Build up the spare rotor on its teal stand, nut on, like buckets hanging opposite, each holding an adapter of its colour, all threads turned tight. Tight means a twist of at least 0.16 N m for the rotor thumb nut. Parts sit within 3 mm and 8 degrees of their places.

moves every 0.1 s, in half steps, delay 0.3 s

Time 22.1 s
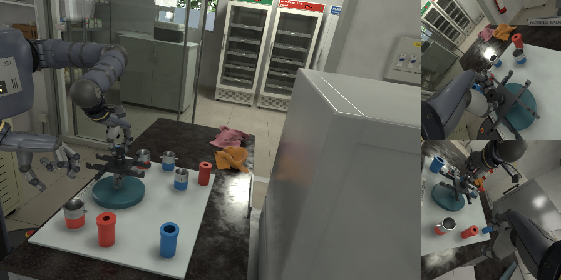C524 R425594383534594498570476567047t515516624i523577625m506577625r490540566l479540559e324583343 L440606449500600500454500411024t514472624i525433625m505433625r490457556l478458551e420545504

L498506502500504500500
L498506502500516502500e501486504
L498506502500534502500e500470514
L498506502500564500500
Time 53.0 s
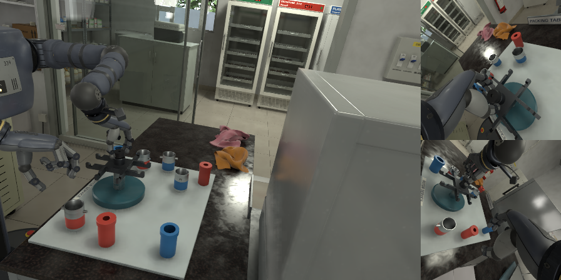C524 R425594383534594498570476567047t515516624i523577625m506577625r490540566l479540559e324583343 L440607449499600500454500411033t515477625i524430626m507429625r490460566l479461559e420546504

L500502498500548500500t505456478i496521491m499517490l500500497
L500500500500570500500t505459480r500500497
L500498502500590500500t505458480i497525491m500520491r500500497l501499497
L502498502500600500500t504459480r500500497
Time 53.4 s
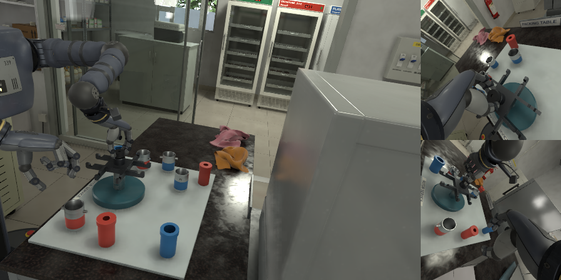C524 R425594384534594498570476567047t515516624i523577625m506577625r490540566l479540559e324583343 L440607449500600500442500418026t515474625i524433626m506434625r490460565l479461559e420541505

L502498500498602500500m499520491r500500497l501499498
L502498498498600500500r500500497l500500498
L500500498500600500500e501500589
L500500500500602500500t506458480r500499498l500500498
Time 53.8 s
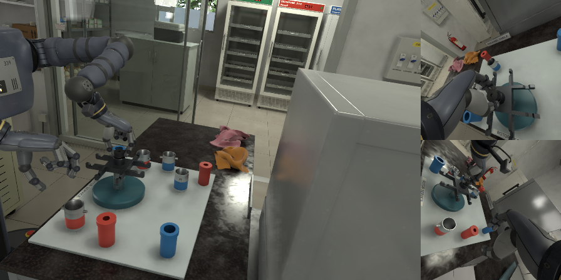C524 R425594384534594498570476567047t515516624i523577625m506577625r490540566l479540559e324583343 L440607449500600500405500469024t515473624i526433626m507434625r490460561l479460555e422537518

L500500500500600500500e493506576
L500498500500590500500
L500500498500580502500i494523491r499499499l500499499
L500500498498572502500
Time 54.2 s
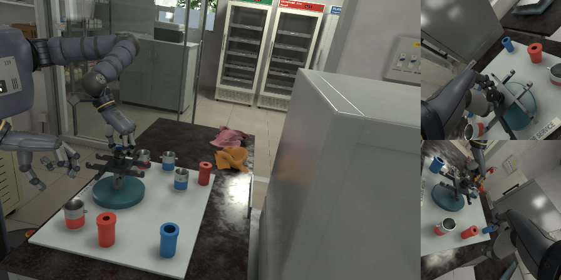C524 R425594384534594498570476567047t515516624i523577625m506577625r490540566l479540559e324583343 L440608449500600501411500545023t514473624i526434625m506434625r491460558l479460553e422538538

L498498498498568500500
L500498498500568500500t506458480r500499499l500499499
L500498498500568500500e507562503
Re500500500 L498498498500574498500e509594490
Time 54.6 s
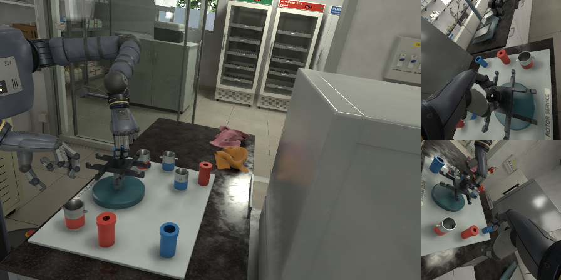C524 R425594384534594498570476567047t515516624i523577625m506577625r490540566l479540559e324583343 L440608449500600501454499589024t515473624i525434626m505434625r490458557l478459551e421539548

L498500498500582500500e507596470
L498500500500590500500
L498500500500598500500
L498500498500602500500
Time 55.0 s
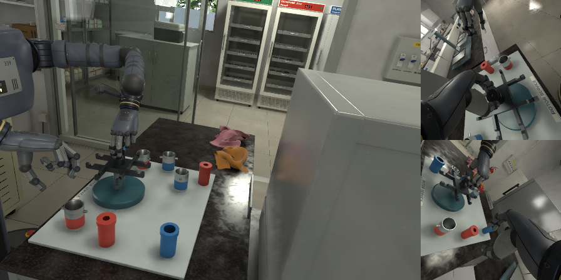C524 R425594384534594498570476567047t515516624i523577625m506577625r490540566l479540559e324583343 L440607449500600501505499600024t516473625i524434626m505435625r490458556l478458551e422553548

L498500500500602500500e503496398
L496498501500576500500
L496498501502534500500
hold
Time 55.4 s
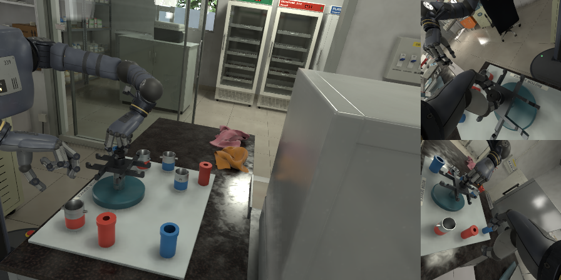C524 R425594383534594498570476567047t515516624i523577625m506577625r490540566l479540559e324583343 L440608449500600500570500571024t517473625i524434626m505435625r490458556l478458551e424562533

Lt502458480m500518492r500499500
L496498501500500498500t502459481i497523491m500517492
Lt501479494i498511497m501508497
Lt501500500i499500500m501500500r500501500
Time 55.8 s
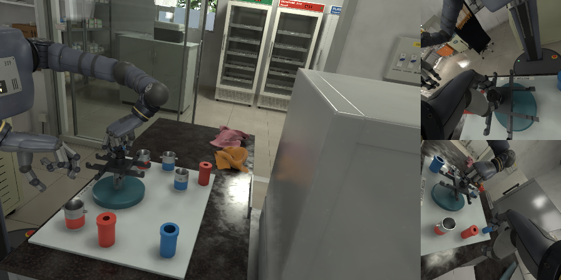C524 R425594383534594498570476567047t515516624i523577625m506577625r490540566l479540559e324583343 L440608449499600500590501544024t517473625i524434626m505435625r490458556l478458551e424561522

L496500501502494498500t501502500i499498500m500499500
L498500500502488498500t501502500i500497500m500497500
L500500502500476500500t501502500i500496500m500496500
L500500502500458500500t500507499i500492500m500491500r500501502l500501502
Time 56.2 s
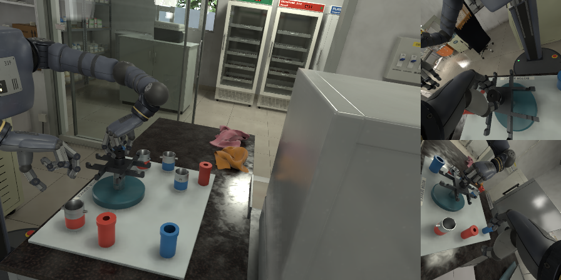C524 R425594384534594498570476567047t515516624i523577625m506577625r490540566l479540559e324583343 L440607449500600500590501544026t516475625i524433626m505434625r490457556l478458551e424561522

L500500502500436500500i500494500m501493500r500501503l500501503e500500569
L500500502500414500500t499504499r500501507l501502506
L500500502500404500500t499500500r500501506l500501503
L500498502498408500500e492468572
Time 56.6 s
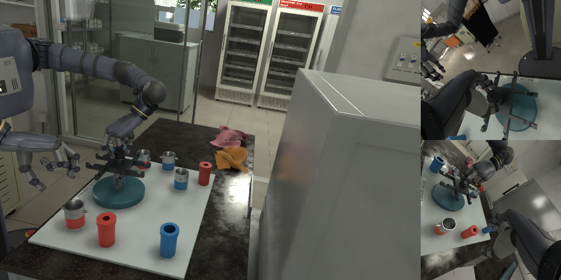C524 R425594383534594498570476567047t515516624i523577625m506577625r490540566l479540559e324583343 L440608448500600500580500560036t517480625i524428626m505429625r490458556l478458551e424562528

L498498500498414500500t499498500r500500502l500500502
L498498500500420500500r500500502e492450538
L498500498500424500500
L500500500500426500500r500500502l500500502e497476509
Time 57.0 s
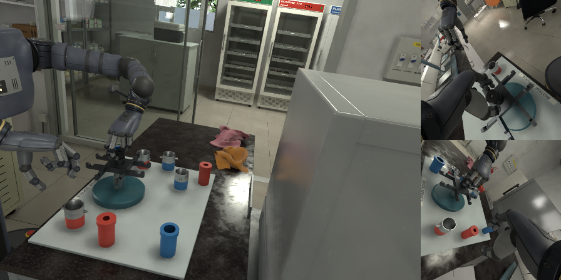C524 R425594384534594498570476567047t515516624i523577625m506577625r490540566l479540559e324583343 L440608449500600501525499597043t516483624i524424626m506425625r490460563l478460555e423558545

L500500500500426500500
L502500500498424500500e504502485
L500500498500416500500l501501501
L500500498500408500500
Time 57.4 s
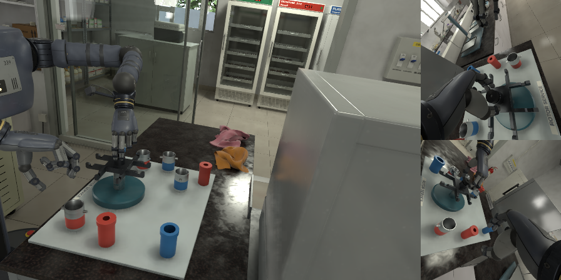C524 R425594384534594498570476567047t515516624i523577625m506577625r490540566l479540559e324583343 L440608449500600501467499594042t515482624i524424626m506425625r490460565l478460558e421550550

L502498498500402500500e511490431
L500500500500398500500
L502500500502396500500
L502500500502396500500
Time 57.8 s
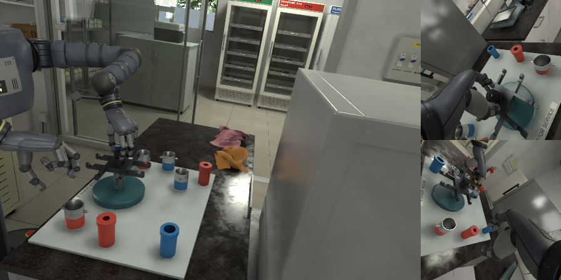C524 R425594384534594498570476567047t515516624i523577625m506577625r490540566l479540559e324583343 L440608449500600500417500556042t515482624i524424626m506425625r490460566l479461560e423550544

L500500500502398502500e493496402
Re498500500 L498500500502398502500e484456405
L498500500502398500500e479454410
L498498500502398500500e479490426
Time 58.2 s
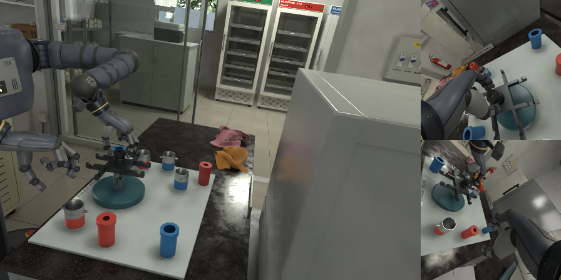C524 R425594383534594498570476567047t515516624i523577625m506577625r490540566l479540559e324583343 L440608449500600499402500482042t515482624i524424626m506425625r490460566l479461560e424551525

L500498500500428500500
L500502500500472500500
hold
hold
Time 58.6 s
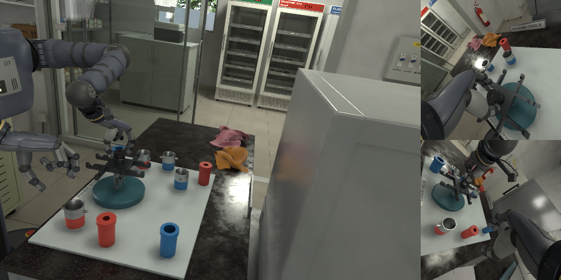C524 R425594383534594498570476567047t515516624i523577625m506577625r490540566l479540559e324583343 L440607449500600500443500418042t515482624i524424626m506425625r490460566l479461560e420545506

Lt500499500i500503500m500502500
L500500500500504500500t500491500i500511500m500510500
L500500500500510500500t500489500i500513500m500512500
L500500502500516500500t500489500i500513499m500512500e499478508
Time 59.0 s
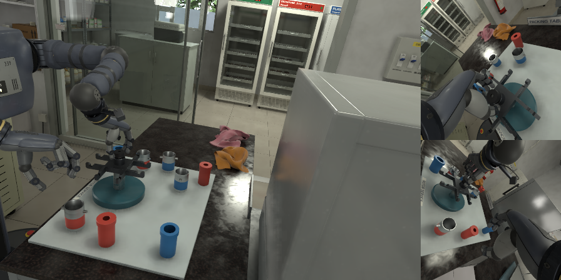C524 R425594384534594498570476567047t515516624i523577625m506577625r490540566l479540559e324583343 L440607449500600500454500411042t515482624i524424626m506425625r490460566l479461560e420546504

L500500500500532500500t500501500i499504499m500501500e500468512
L500500498500550502500t501484496i498509497m500506497r500500498l500500499
L500500498500572502500t503468488i497516494m500513493r500500497l500500497e508472545
L498500500498590500500t504459481i496523491m499519490l501500497
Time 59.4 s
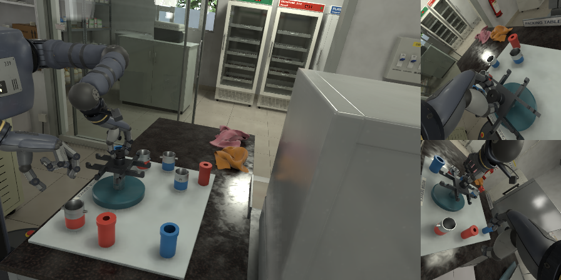C524 R425594384534594498570476567047t515516624i523577625m506577625r490540566l479540559e324583343 L440607449501600500448500415027t515476625i525433627m506434626r490460566l479461560e420544505

L498500500498598500500r500500497
L500498500500600500500t504460481i496525490m499521490r500500497l501499497
L500498500500600500500
L498500500500600500500m501520491r500500497l500500498
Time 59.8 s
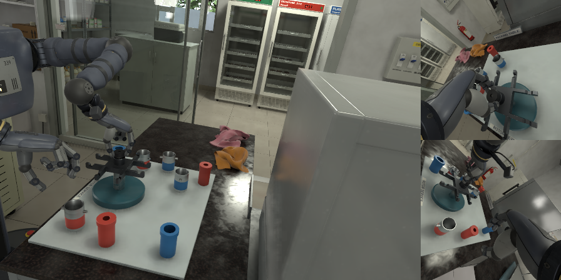C524 R425594383534594498570476567047t515516624i523577625m506577625r490540566l479540559e324583343 L440608449500600500412500453024t516473624i524434626m506434625r490460564l479461557e421538515

L498500500498600500500r499500497l500500498e495504590
L498500500498598500500
L498500500500590500500r500499498l500499498
L498500500500580500500
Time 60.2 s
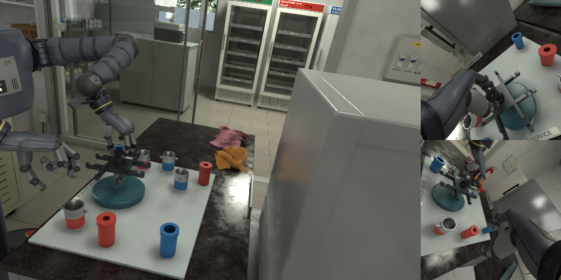C524 R425594384534594498570476567047t515516624i523577625m506577625r490540566l479540559e324583343 L440608449500600501404500527023t516473624i524434626m504435625r491460560l479460554e423538534

L498500500500572502500
L498498500498568502500t503460481r499499499l500499499
L498498498498566500500
L498498498500566500500e507564503
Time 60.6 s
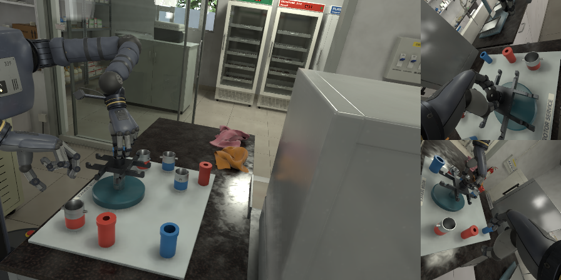C524 R425594383534594498570476567047t515516624i523577625m506577625r490540566l479540559e324583343 L440608449500600501443500582024t516473624i525434626m506434625r490459558l479460552e421540547

Re500498500 L498498498500574500500i496525491m500521490r500499499e508596488
L498500500500580500500e507594470
L498500500500586500500
L496500501502594500500
